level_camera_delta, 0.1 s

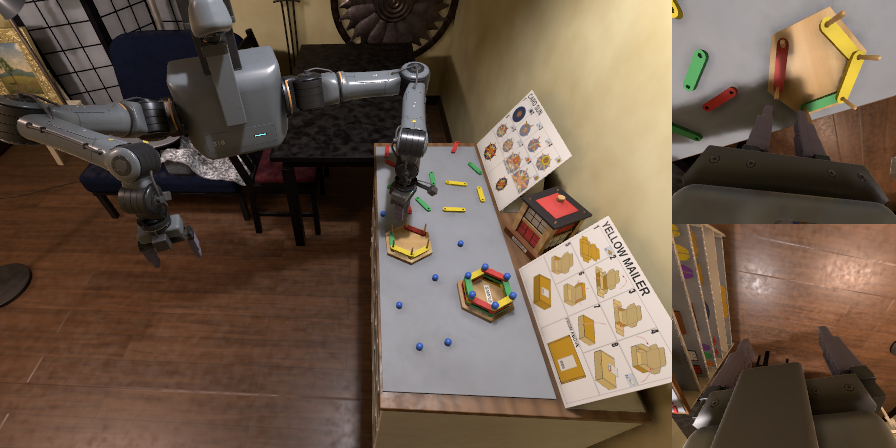R -441 733 556, 0 100 0, -96 0 -28, 94. L 187 907 850, 0 100 0, -55 0 -83, 32. Base. Camera 1011, -3 75 66, 100 4 0

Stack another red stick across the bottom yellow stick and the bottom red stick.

R500500500500500500500 L501504543500502500500 B500500500
